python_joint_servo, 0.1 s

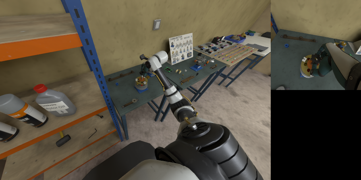R joints 28 40 103 38 -86 37, 546 -405 166, 11 29 -95, 92 -38 -1, 23, tips 17 21 107, 17 72 108, 6 45 63, -10 42 56, -22 42 51. Torso joints 360. Base. Head -31 46. Camera 74 -47 611, 57 -36 -73, -52 -85 1
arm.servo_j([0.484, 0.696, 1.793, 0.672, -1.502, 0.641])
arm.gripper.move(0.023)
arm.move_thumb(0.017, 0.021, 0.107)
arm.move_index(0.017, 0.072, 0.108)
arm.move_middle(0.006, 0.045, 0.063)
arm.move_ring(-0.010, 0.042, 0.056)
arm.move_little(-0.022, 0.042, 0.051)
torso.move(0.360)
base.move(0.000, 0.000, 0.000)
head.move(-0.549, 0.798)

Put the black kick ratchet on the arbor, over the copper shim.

arm.servo_j([0.448, 0.713, 1.801, 0.686, -1.453, 0.688])
arm.gripper.move(0.008)
arm.move_thumb(0.017, 0.027, 0.105)
arm.move_index(0.018, 0.065, 0.106)
arm.move_middle(0.006, 0.045, 0.062)
arm.move_ring(-0.010, 0.042, 0.057)
arm.move_little(-0.021, 0.042, 0.051)
